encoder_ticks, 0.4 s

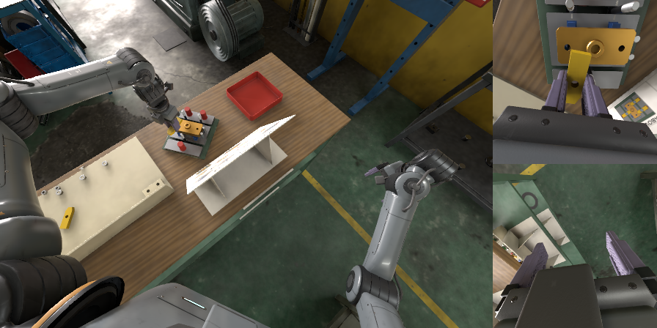R joints 25 12 -1 87 28 -115 17, 542 -360 126, 0 0 -100, -74 -67 0, 94. L joints 90 60 -110 82 -70 3 -70, 497 456 121, 0 0 -100, -5 -100 0, 26. Torso joints 572. Base. Camera 212 20 779, 34 13 -93, 37 -93 0
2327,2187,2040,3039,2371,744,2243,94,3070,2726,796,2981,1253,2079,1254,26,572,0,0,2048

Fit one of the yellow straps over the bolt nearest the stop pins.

2328,2187,2041,3040,2370,743,2243,94,3073,2556,819,2818,1217,2124,1348,0,571,0,0,2048
